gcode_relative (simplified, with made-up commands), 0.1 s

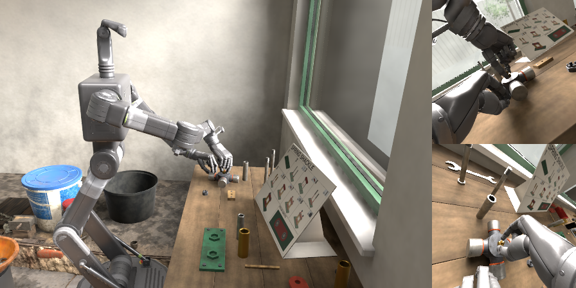R 509 6 62, 1 0 -100, 72 -69 1, 6, tips 15 33 125, 16 63 125, 7 45 63, -10 42 56, -22 42 51. L 457 58 24, 43 -36 -83, -80 27 -53, 0, tips 14 -40 123, 23 -49 125, 6 -49 125, -10 -41 60, -21 -40 54. Base. Camera 296 -1534 739, 10 94 -33, 99 -10 3

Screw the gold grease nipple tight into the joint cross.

T1 G91 G1 X-0.2 Y-0.5 Z0.0 A-0.1 B0.0 C12.0 S9.2
